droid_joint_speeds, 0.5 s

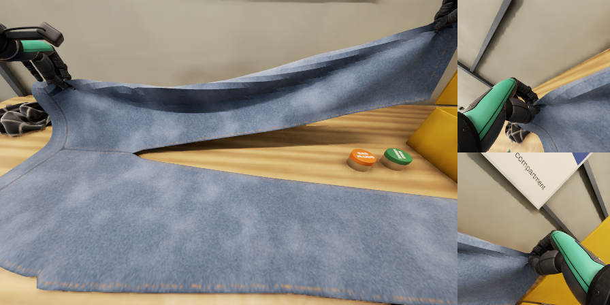R joints 152 69 -102 89 -118 66 -144, 664 -457 1112, 44 -22 -87, 84 -24 49, 0, tips 17 47 122, 17 59 126, 3 51 124, -12 50 122, -28 51 109. L joints 115 65 -76 87 52 -64 39, 718 424 976, 33 18 -93, -90 -22 -37, 0, tips 17 -43 123, 23 -59 126, 4 -56 125, -12 -51 121, -28 -53 109. Torso joints 96. Base. Head -2 20. Camera 246 -3 1126, 77 -3 -64, -3 -100 1

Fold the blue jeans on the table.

[-0.01, -0.01, 0.00, -0.02, 0.00, -0.01, 0.00, 1.00, 0.000, 0.000, 0.000, 0.000, 0.000, 0.000, 0.000, 0.000, 0.000, 0.000, 0.000, 0.000, 0.000, 0.000, 0.000, 0.00, -0.01, 0.00, -0.03, 0.00, 0.01, -0.01, 1.00, 0.000, 0.000, 0.000, 0.000, 0.000, 0.000, 0.000, 0.000, 0.000, 0.000, 0.000, 0.000, 0.000, 0.000, 0.000, 0.000, -0.177, 0.012, 0.004, 0.00, 0.00]
